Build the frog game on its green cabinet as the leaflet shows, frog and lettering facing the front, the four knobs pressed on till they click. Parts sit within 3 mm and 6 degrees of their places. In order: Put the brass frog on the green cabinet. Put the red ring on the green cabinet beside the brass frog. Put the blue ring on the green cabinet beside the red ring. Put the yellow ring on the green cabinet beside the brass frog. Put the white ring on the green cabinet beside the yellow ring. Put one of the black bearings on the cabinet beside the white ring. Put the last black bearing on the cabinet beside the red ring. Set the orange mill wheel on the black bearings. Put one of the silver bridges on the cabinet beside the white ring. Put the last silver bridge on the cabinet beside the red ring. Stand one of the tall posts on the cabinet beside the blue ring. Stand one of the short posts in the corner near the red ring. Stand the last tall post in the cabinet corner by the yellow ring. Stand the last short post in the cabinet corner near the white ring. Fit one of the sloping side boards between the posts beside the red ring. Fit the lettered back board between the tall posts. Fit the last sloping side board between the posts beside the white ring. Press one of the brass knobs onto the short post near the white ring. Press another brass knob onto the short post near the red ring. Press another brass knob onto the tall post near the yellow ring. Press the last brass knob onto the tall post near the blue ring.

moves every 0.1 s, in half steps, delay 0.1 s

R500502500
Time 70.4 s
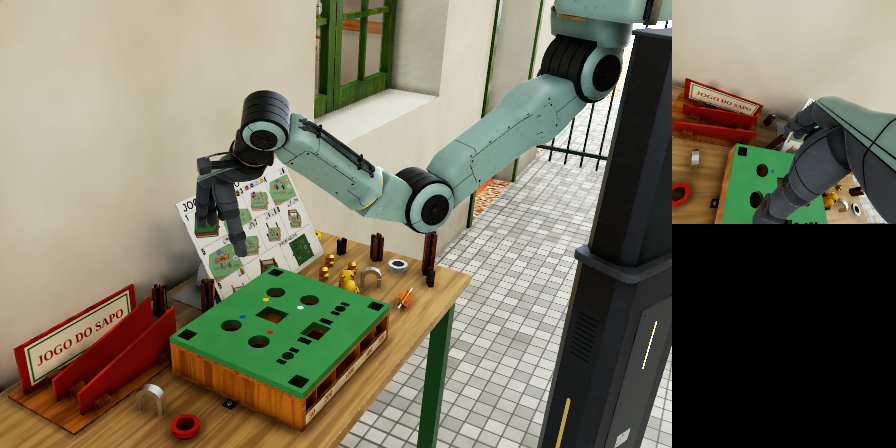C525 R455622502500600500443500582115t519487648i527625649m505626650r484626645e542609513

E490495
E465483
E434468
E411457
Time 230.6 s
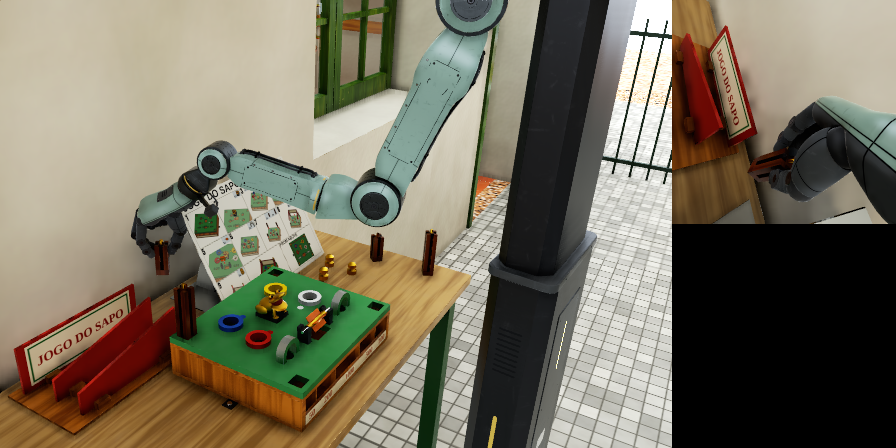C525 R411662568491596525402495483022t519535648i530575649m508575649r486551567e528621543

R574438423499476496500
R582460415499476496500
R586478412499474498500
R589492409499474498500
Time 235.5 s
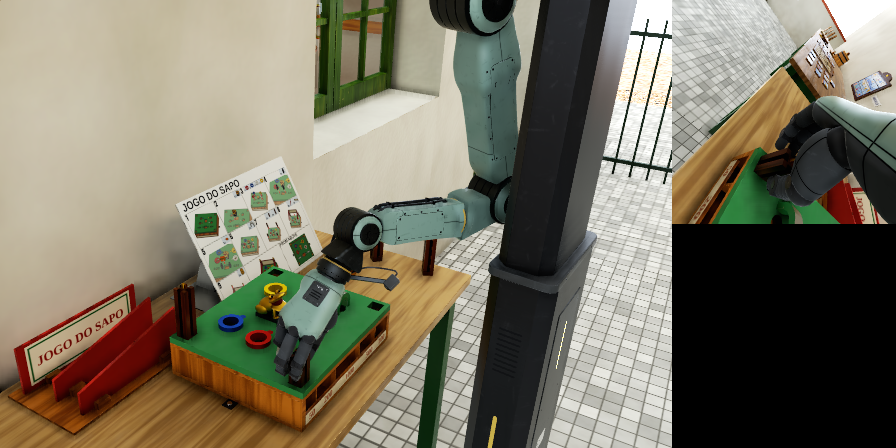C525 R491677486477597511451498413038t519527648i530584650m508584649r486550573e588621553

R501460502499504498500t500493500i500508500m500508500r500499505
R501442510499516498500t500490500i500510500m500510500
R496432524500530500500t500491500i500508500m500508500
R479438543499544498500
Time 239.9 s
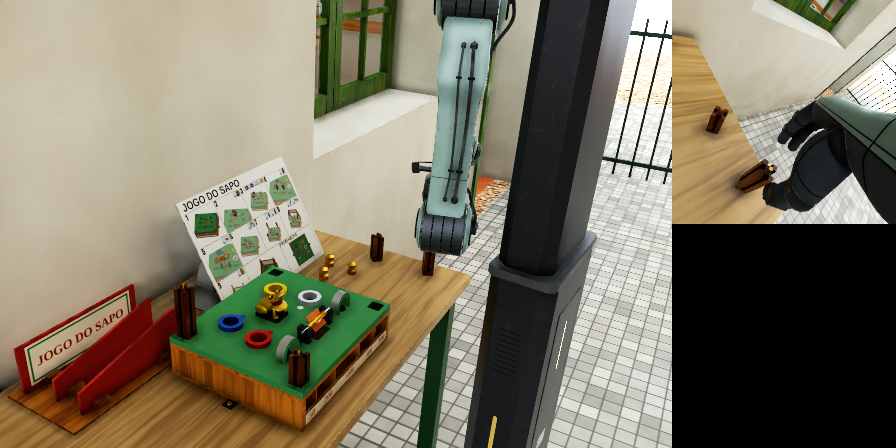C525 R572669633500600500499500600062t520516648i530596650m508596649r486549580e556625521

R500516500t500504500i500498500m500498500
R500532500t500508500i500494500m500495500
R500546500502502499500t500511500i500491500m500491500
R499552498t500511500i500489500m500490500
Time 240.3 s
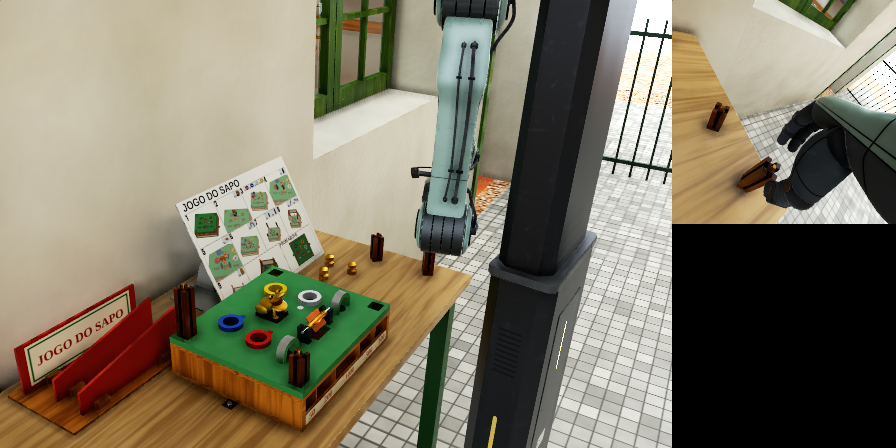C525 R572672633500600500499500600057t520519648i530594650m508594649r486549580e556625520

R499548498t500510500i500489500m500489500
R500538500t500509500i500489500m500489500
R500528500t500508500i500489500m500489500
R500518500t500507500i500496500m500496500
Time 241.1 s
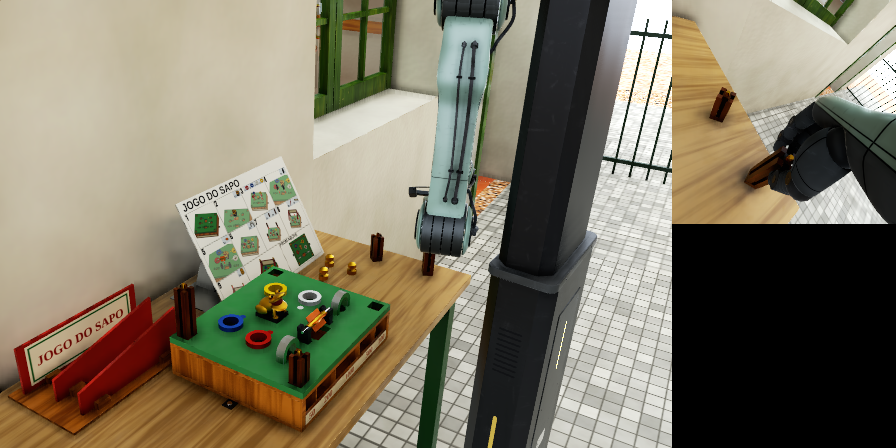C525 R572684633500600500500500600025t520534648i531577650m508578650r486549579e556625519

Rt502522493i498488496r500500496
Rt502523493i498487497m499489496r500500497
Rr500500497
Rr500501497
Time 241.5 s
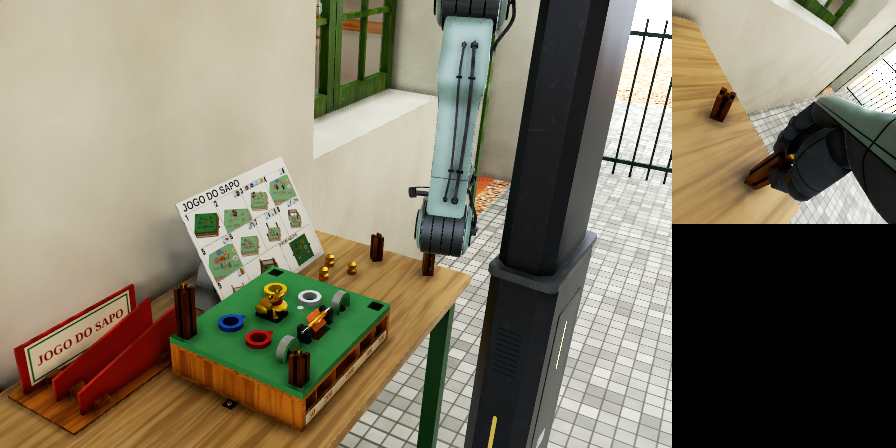C525 R572684633500600500500500600022t520535648i531576650m508576649r486549574e556625519

Ri498488496r500501497
hold
R500500500r500501497
R500486500
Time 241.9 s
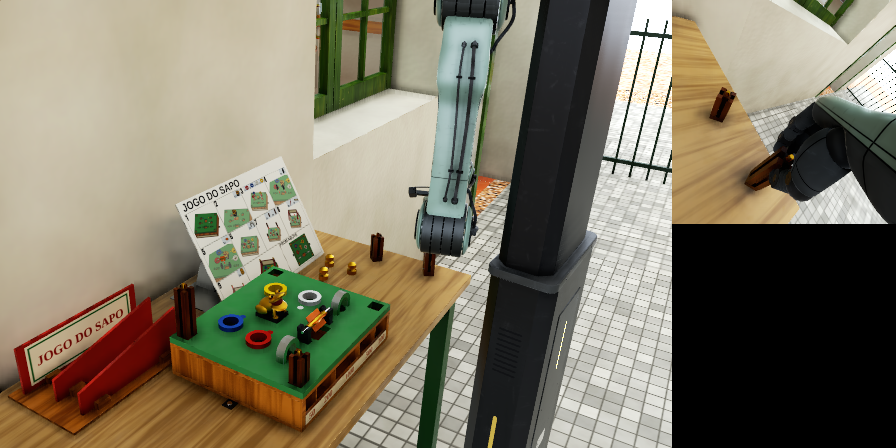C525 R572684633500600500500500600022t519535648i530576650m508576649r486550571e556625519

R500468500
R500454500r500501498
R500448500
R500458500
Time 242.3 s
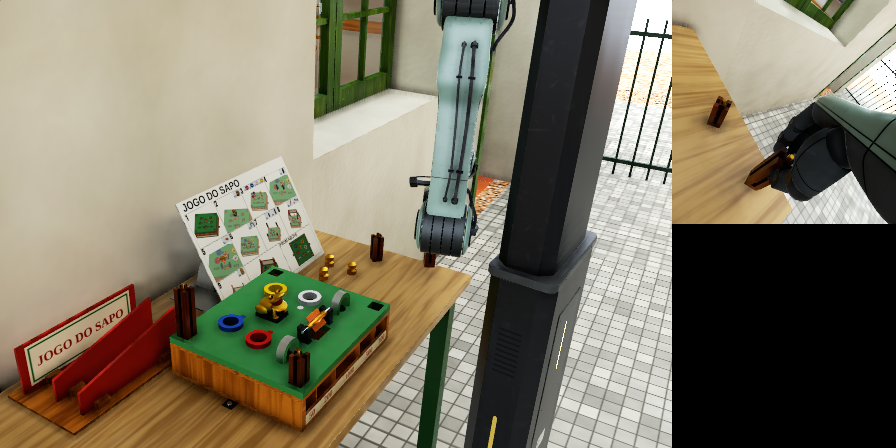C525 R572676633500600501500499600022t519535648i530576650m508576649r486551568e556625519

R500472500
R500488500
hold
hold
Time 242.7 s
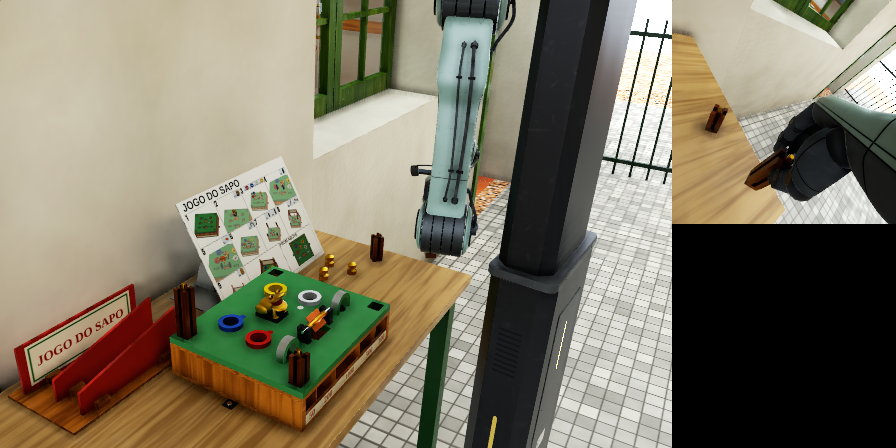C525 R572670633500600500500500600022t519535648i530576650m508576649r486551567e556625520

R500502500
B493500505
B482500514
B470499522
B460499528
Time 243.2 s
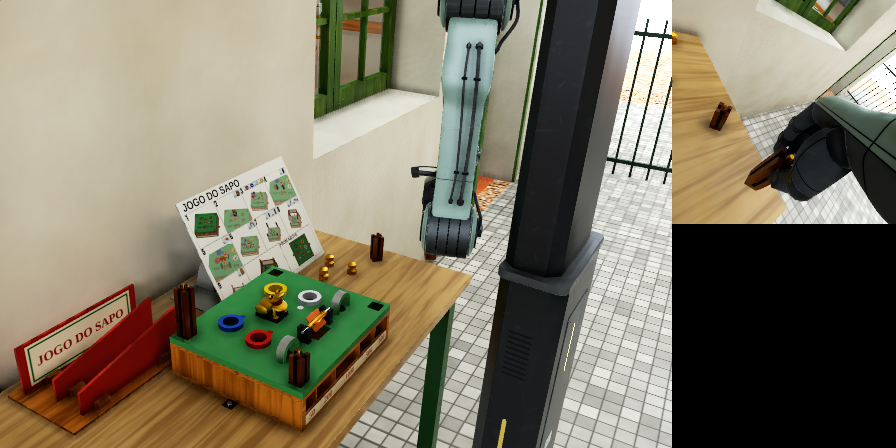C525 R572671630501600500497500600022t519535648i530576650m508576649r486551567e559625517

R505500495 B452499532
B448499537
B446498541
B448498540
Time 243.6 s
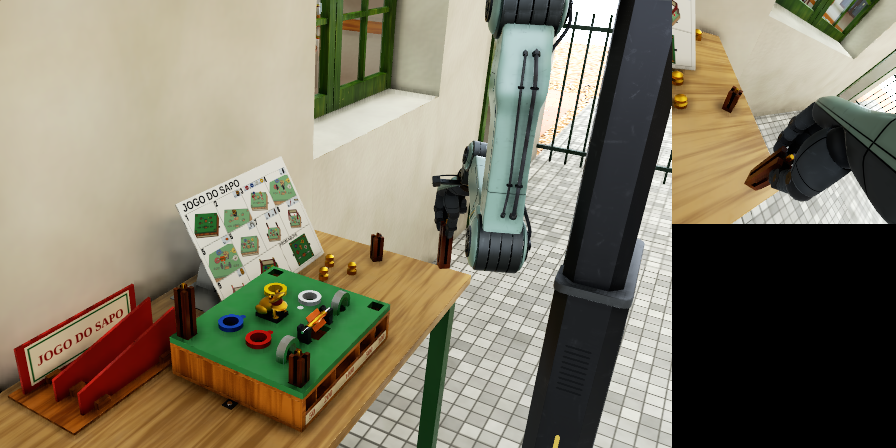C525 R580670617500600500486500599022t519535648i530576650m508576649r486551567e577625504

B453499535
B461499528
B471499523
B482500514
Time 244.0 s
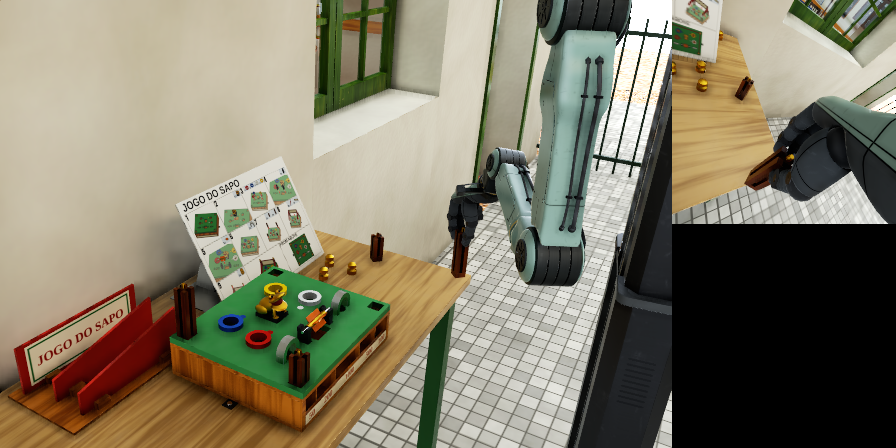C525 R587670607500600501477499597022t519535648i530576650m508576649r486551567e597625493

B495500506
B509500511
B522500526
B532501541
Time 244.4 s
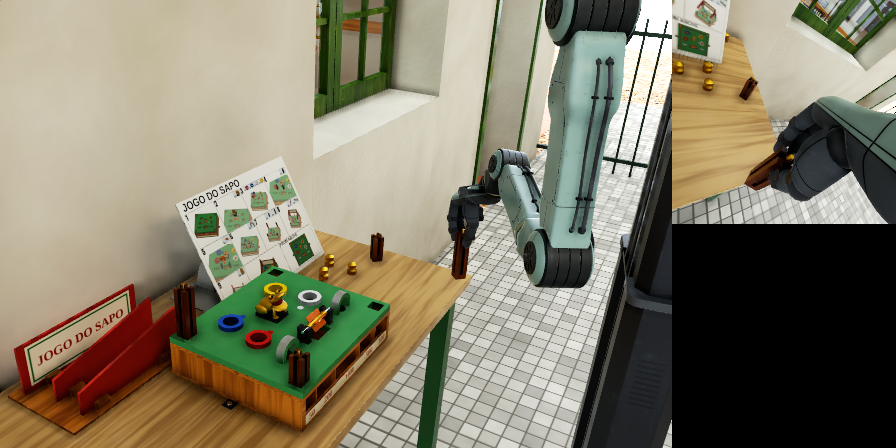C525 R584670605500600501473499596022t519535648i530576650m508576649r486551567e600625492

B540502551
R494502500 B545502555
B545502554
B541502550
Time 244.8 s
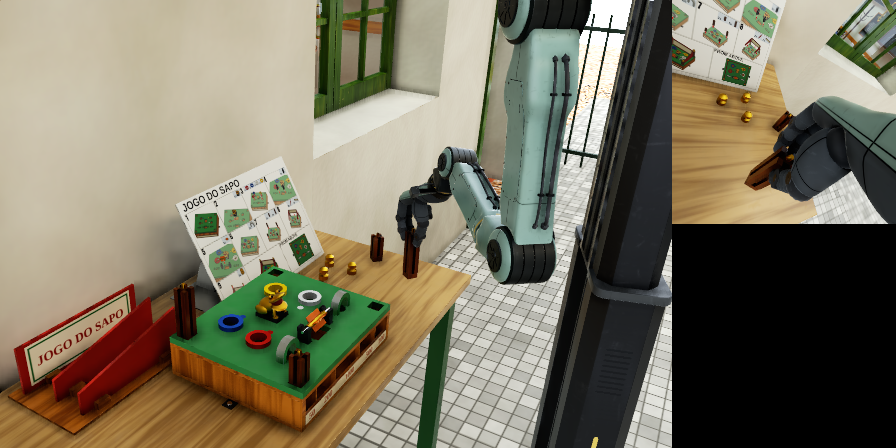C525 R551670604500600500459500591022t519535648i530576650m508576649r486551567e585625494

B534502541
B524501528
R506500500 B512501513
hold
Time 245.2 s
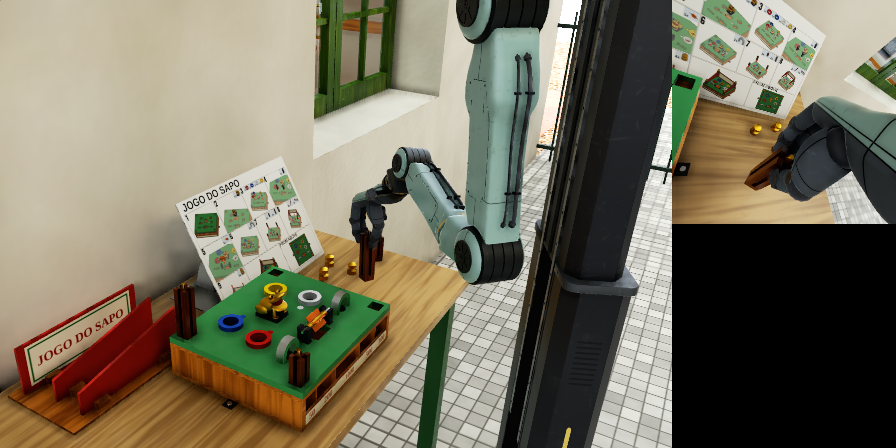C525 R526670599501600500449500586022t519535648i530576650m508576649r486551567e572625494

hold
hold
hold
hold
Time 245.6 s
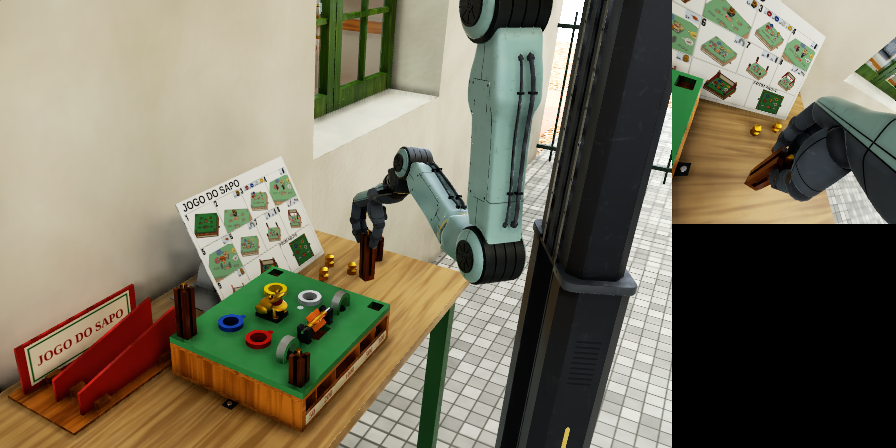C525 R527670600500600500449500586022t519535648i530576650m508576649r486551567e571625494

R494482498500496500500 B500500500
R488462497500490500500
R465452492500484500500
R437452487499480502500
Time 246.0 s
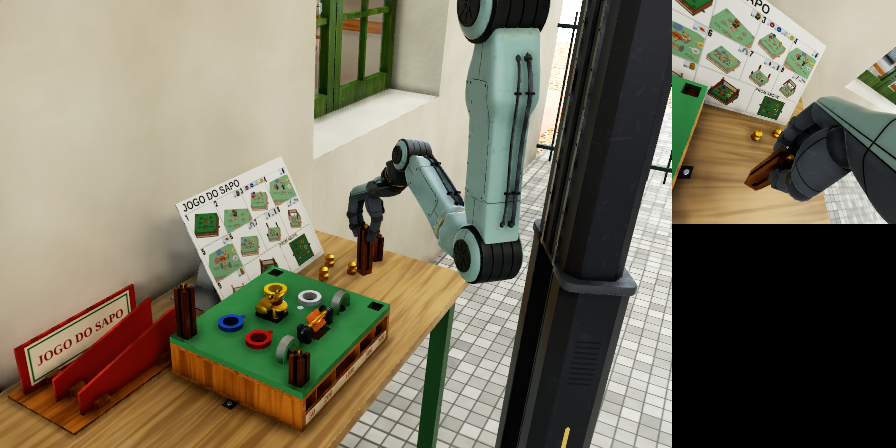C525 R525665599500600501444500583022t519535648i530576650m508576649r486551567e571625495

R410462481499476502500
R392478478499472502500
R386490477499472502500
R387496475498472501500
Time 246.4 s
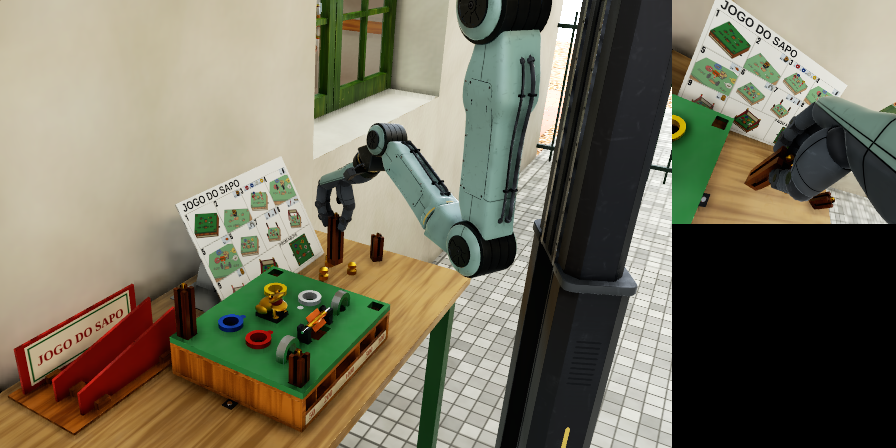C525 R504657595499600501429499571022t519535648i530576650m508576649r486551567e570626503

R385500474497472503500
R387502475499474504500
R402502479499478504500i499487496
R426504484499482504500
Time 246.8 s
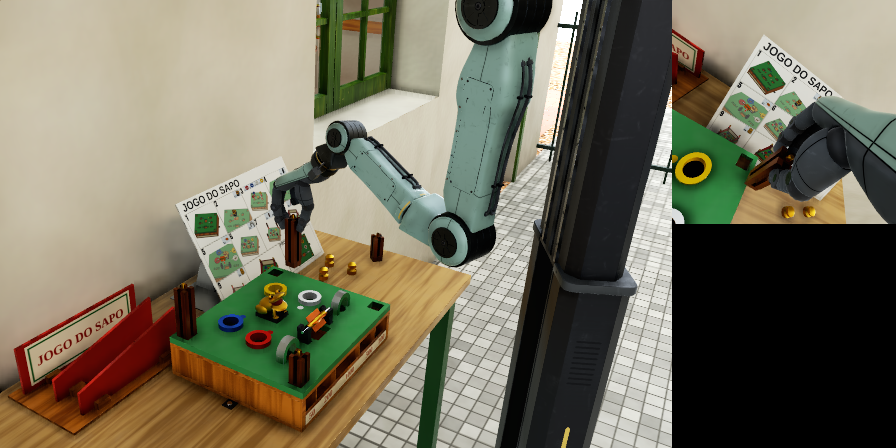C525 R479657589499600500417499555022t519535648i530576650m508576649r486551567e563626514

R459514491499488502500
R486522498499496502500
R498516501
hold
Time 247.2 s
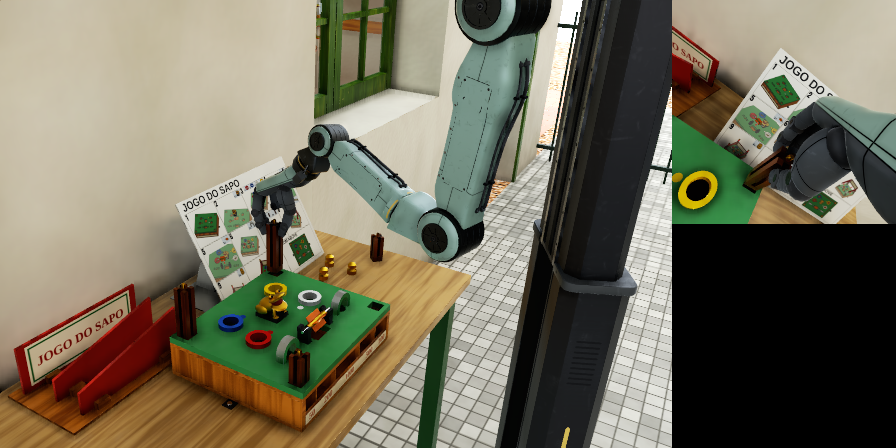C525 R471659587499600499413499549022t519535648i531576650m508576649r486551567e559626518

hold
hold
R502504499
R502504499502502501500
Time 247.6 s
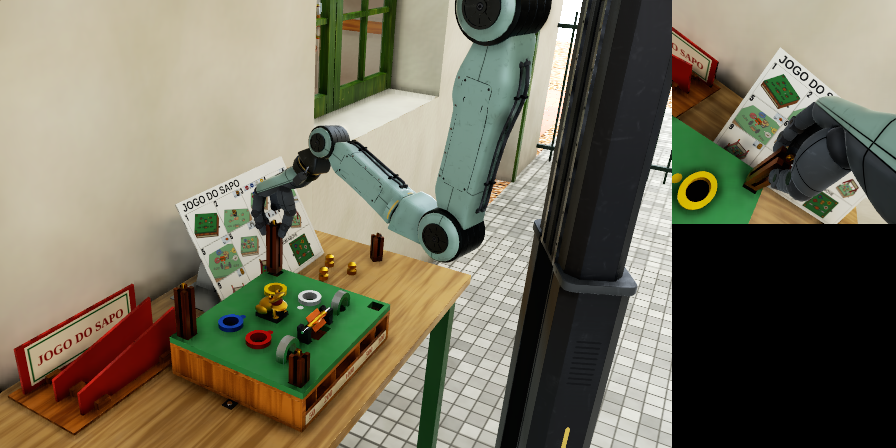C525 R471660587498600499413499549022t519535648i531576650m508576649r486551567e559626518

R502506501
R502510501
R500514500
R500514500
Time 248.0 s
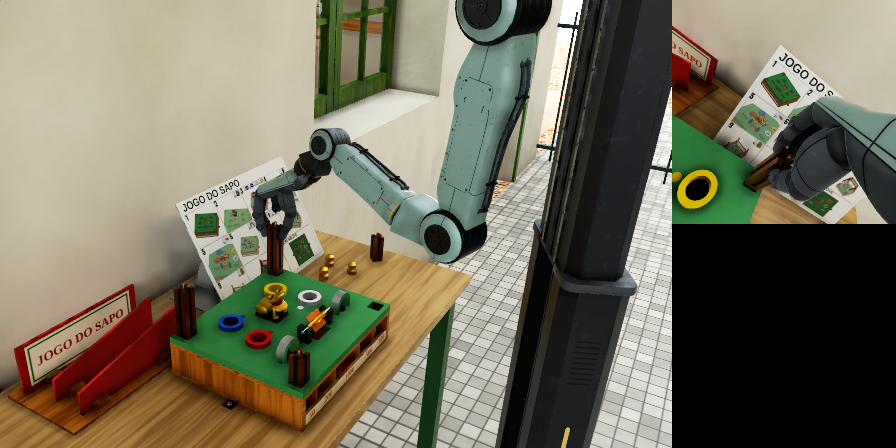C525 R472661587498600500414498550022t519535648i531576650m508576649r486551567e560626517

R500514500
R500514500
R501512498
R500512500
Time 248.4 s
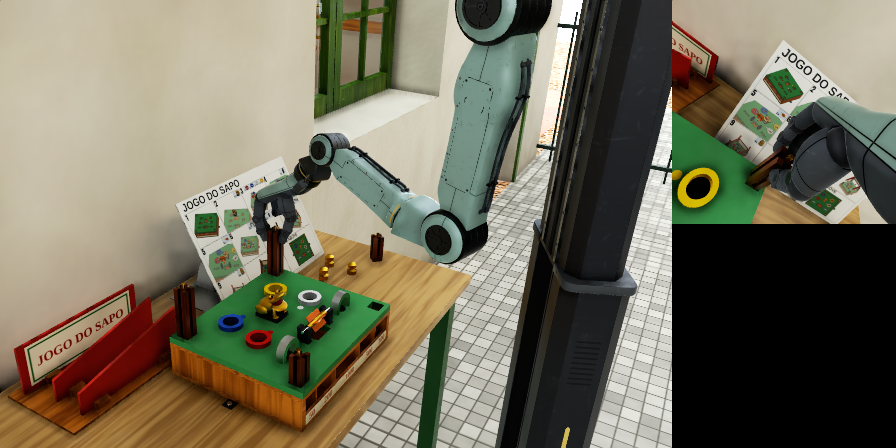C525 R472664587498600500414498550022t519535648i531576650m508576649r486551567e560626516

R500510500
R500506500
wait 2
Rt502513497i499492498m500494498
R500508500t500501500i500499500m500499500
Rt500499500i500501500m500501500
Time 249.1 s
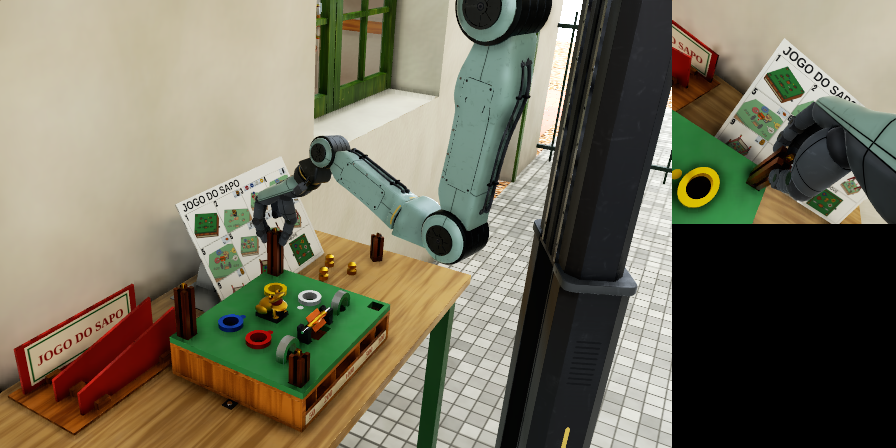C525 R472665587498600500414498550022t519535648i531576650m508576649r486551567e561626516

hold
Rt500500499i500501500m500501500
Rt500500499i500501500m500501500
Rt500496500i500505500m500505500
Rt500493501i499509500m500507500r500498505
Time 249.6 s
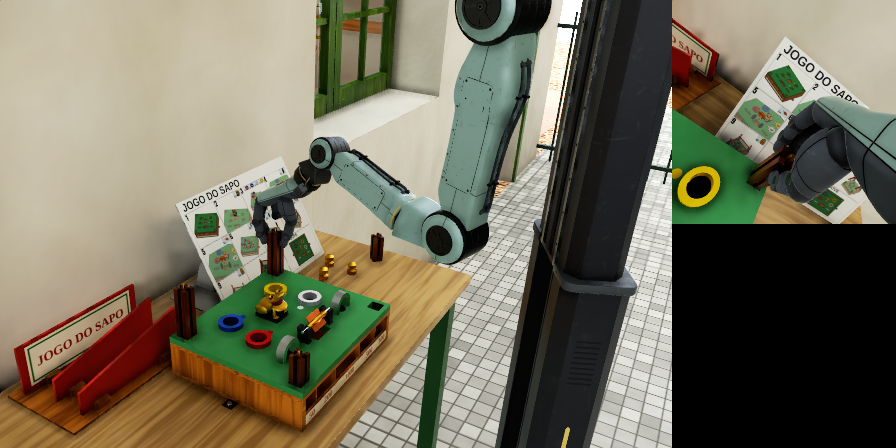C525 R472665587498600500414498550026t519533648i531578650m508578650r486551567e561626516

Rt500494501i499506500r500497508
Rt500498500r500497508
Rr500499507
Rr500500505
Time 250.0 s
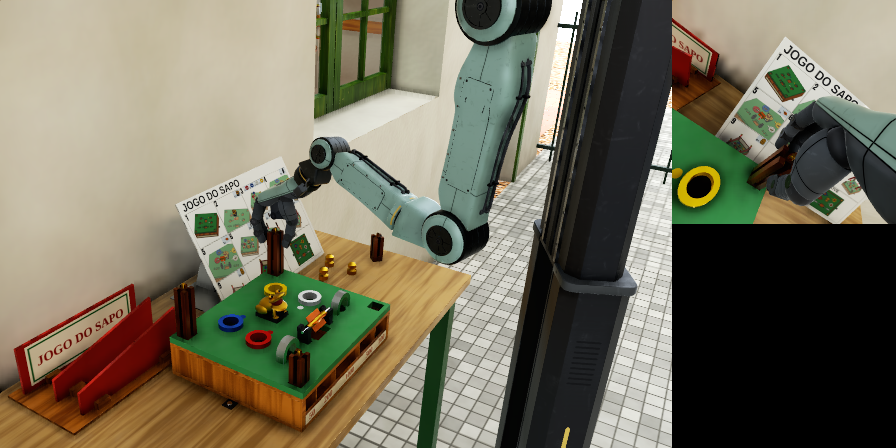C525 R472665587498600500414498550039t519527649i530585650m508585650r486548574e561626516

R500498500t500498500i500501499m500502500
R500482500t500495500i500505499m500505500
R502462501t500491501i500508500m500508500
R511450511500504500500t500490500i500511500m500510500
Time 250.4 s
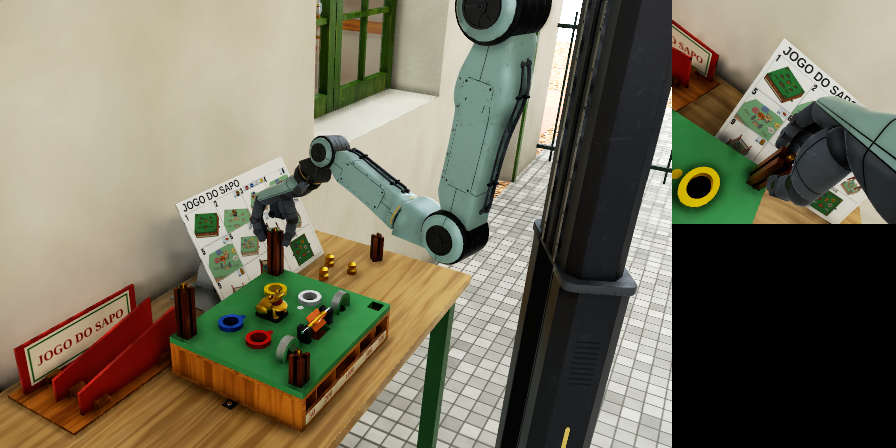C525 R472663587498600500414498550041t519526648i530586649m508587650r486548579e561626516

R526448526500508500500
R553468550501516498500i500504500
R575492573499524498500
R583502581499526498500
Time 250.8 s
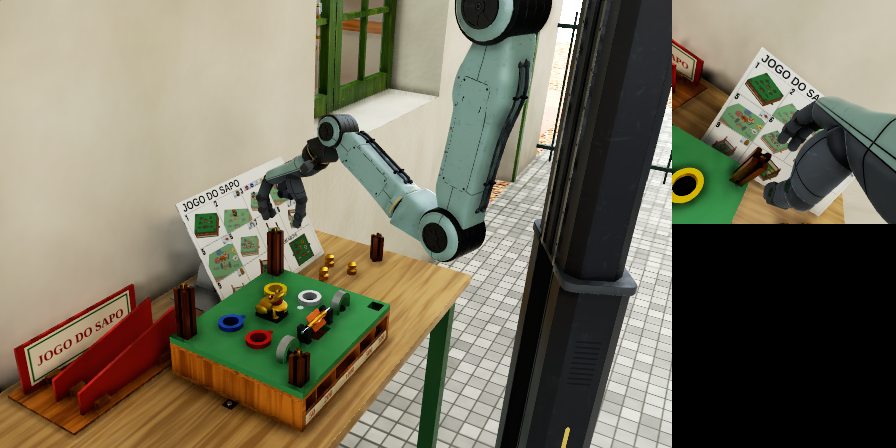C525 R478653593498600501417498556061t519517648i530597650m508597650r486548579e560626518

R585502582501526498500
R585502582501526498500
R585504582501526498500
R585504582501528498500
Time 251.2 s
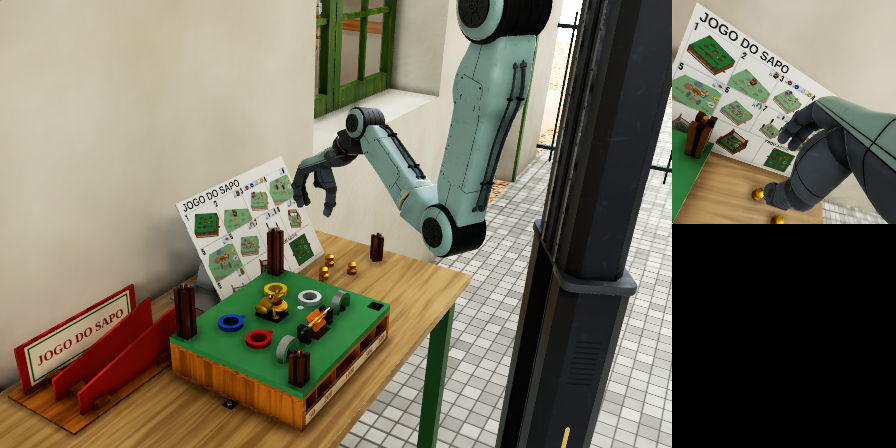C525 R497653611498600500430499571061t519516648i530597650m508597650r486548579e561626522

R585506584501528498500
R585512584501526498500
R585518582503526497500
R582530579503528497500
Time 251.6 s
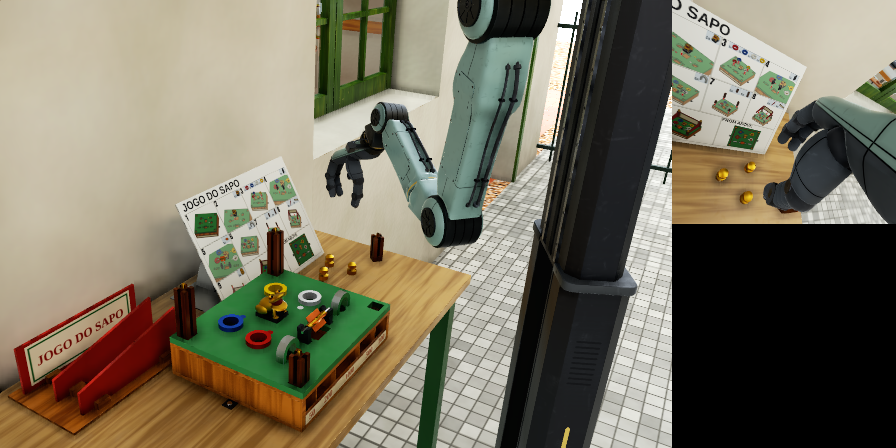C525 R516654629498600499446500584061t519516648i530597650m508597650r486548579e561625529

R577544575501528498500
R569566567501526498500
R557580555502526499500
R536584535502522499500
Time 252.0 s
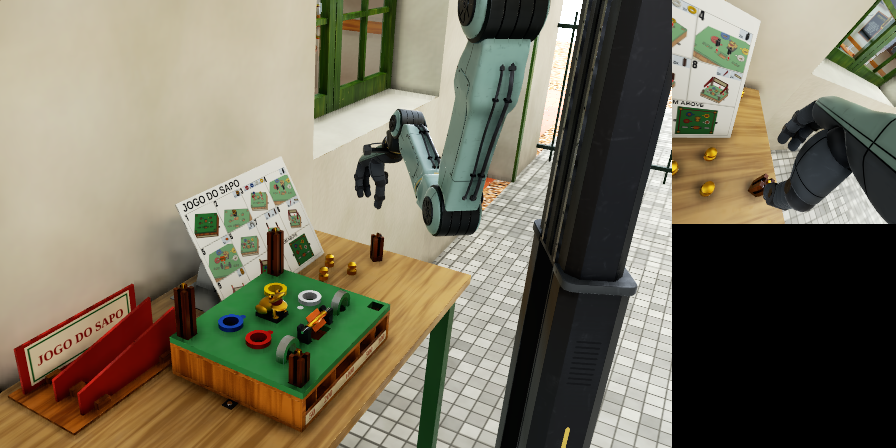C525 R533663646499600499464500593061t519516648i530597650m508597650r486548579e562623536

R518574517502518499500
R507556506503512497500
R500540500501506498500
R498522499
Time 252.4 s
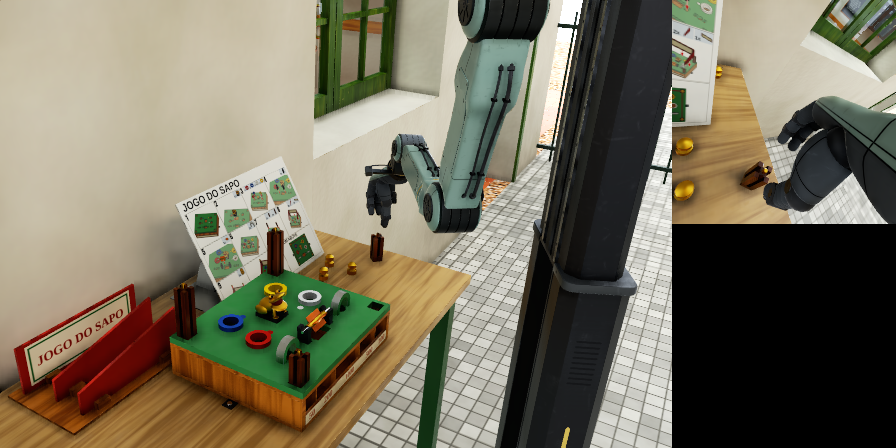C525 R539678651500600500477500597061t519516648i530597650m508597650r486548579e563623538

hold
hold
hold
R499516498502498501500t501503500i500498500m500498500
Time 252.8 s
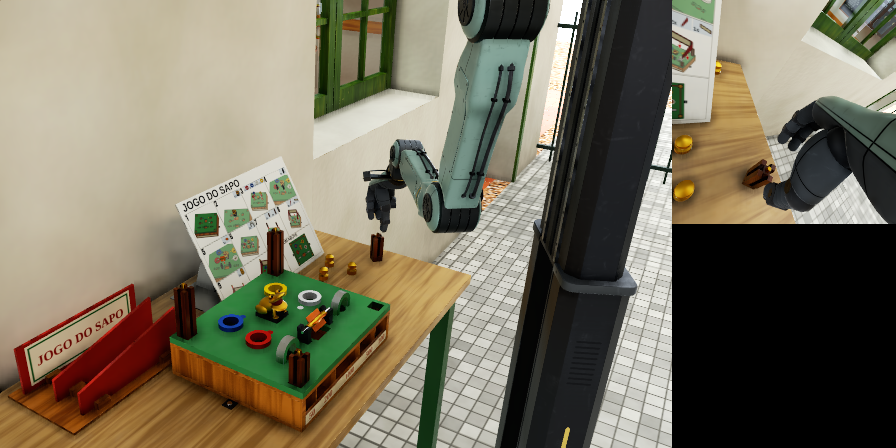C525 R539681651500600499478500598061t519516648i530597650m508597650r486548579e563623538

R499532498502496501500t501506500i500495500m500495500
R500544500500492500500t500510500i500492500m500492500
R499550502500490500500t500511500i500490500m500490500
R500548500t500510500i500489500m500489500
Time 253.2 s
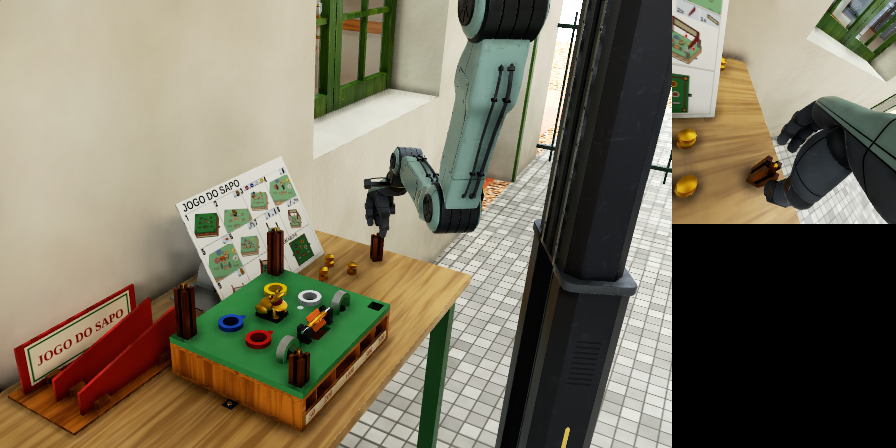C525 R538687651500600500475500597052t520521648i530592650m508592650r486548579e563623538

R500540500t500509500i500489500m500489500
R500526500t500508500i500489500m500489500
R500516500t500508500i500495500m500495500
R500510500t500502500i500495500m500495500
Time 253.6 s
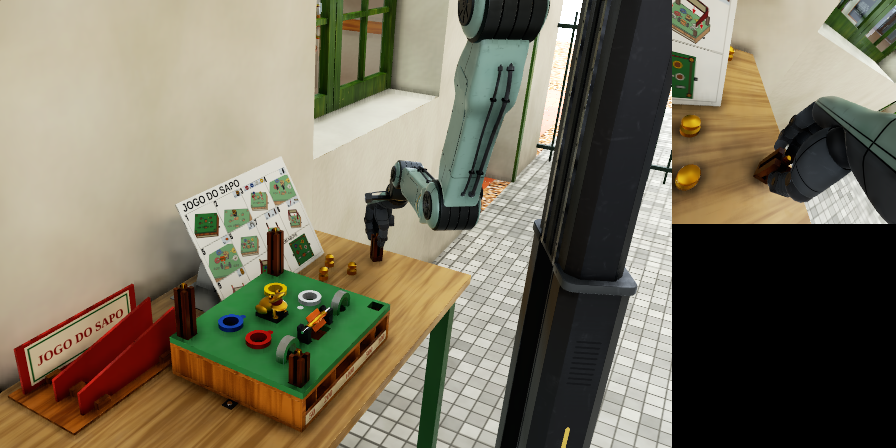C525 R539695651500600500472500596027t520533648i530579650m508579650r486548579e563622540

R501506498500498500500t501506498i500497499m500497498r500500499
Rt501515495i499492497m500492496r500500497
Rt502524492i498489496m500490495r500500496
hold
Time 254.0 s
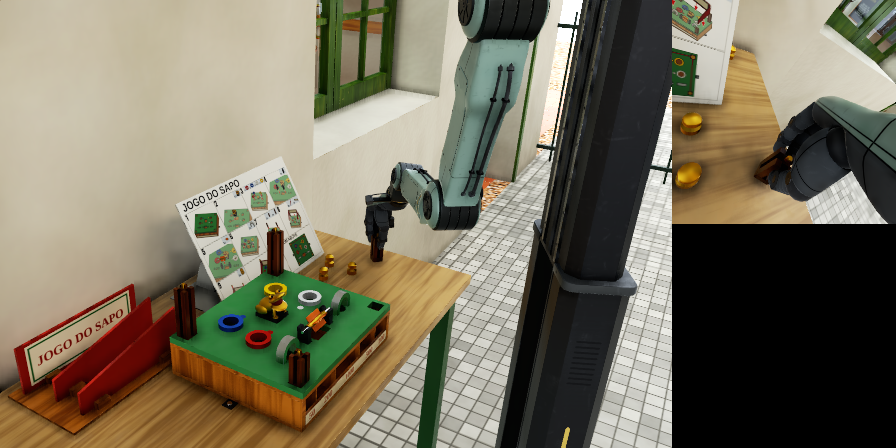C525 R539696651500600500471500596023t520534648i531576650m508576649r486548578e563622540

Rt502523493i498488497m499489496r500500497
Rr500500497
Rr500500497
Ri499488496r500501497
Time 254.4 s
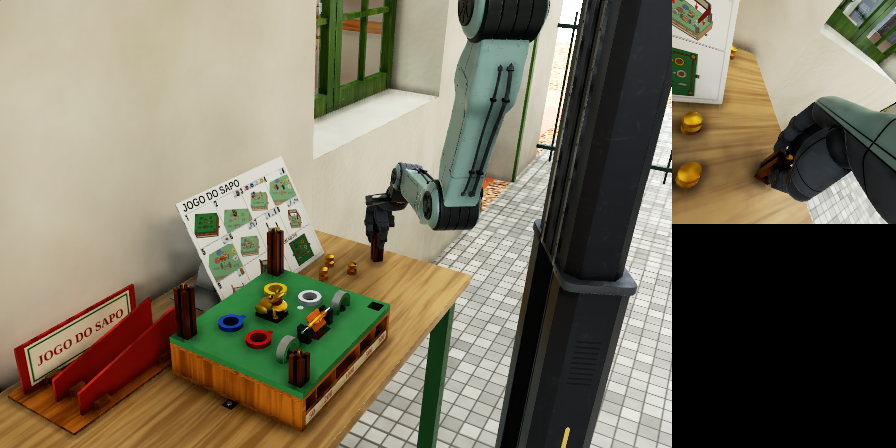C525 R539696651500600500471500596022t519535648i530576650m508576649r486548574e563622540

Rr500501497
R500500500
R498482499r500501497
R499462498500498500500
